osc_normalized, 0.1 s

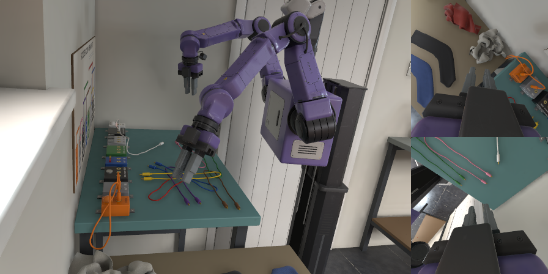R 439 -236 1078, -12 -18 -98, 87 -49 -1, 21. L 465 447 993, 35 42 -84, 77 -64 -1, 20. Base. Camera 490 1218 1349, -9 -95 -31, -99 6 11

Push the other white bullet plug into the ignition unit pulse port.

[0.000, 0.000, 0.000, 0.000, 0.000, 0.000, 0.55, 0.000, 0.000, 0.000, 0.000, 0.000, 0.000, 0.57, 0.000, 0.000, 0.046]
